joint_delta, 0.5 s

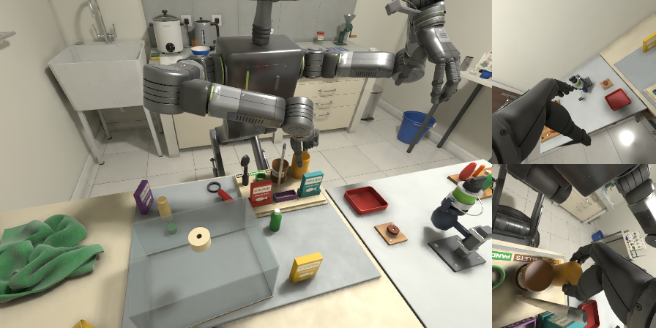R joints 111 24 -104 98 -41 62 88, 390 25 102, 12 20 -97, -84 55 1, 46, tips 16 16 125, 24 77 125, 5 76 125, -10 43 56, -22 42 51. L joints 104 54 -47 109 77 -111 46, 465 275 326, 0 0 -100, -100 0 0, 96, tips 15 12 123, 21 -106 124, 4 -106 125, -13 -107 122, -28 -104 102. Torso joints 203. Base. Camera 886 -328 550, -73 25 -64, 31 95 2

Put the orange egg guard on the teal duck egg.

R486499492500490489493485t502537489i498481496m500482494r500500500l501499501 B500500500
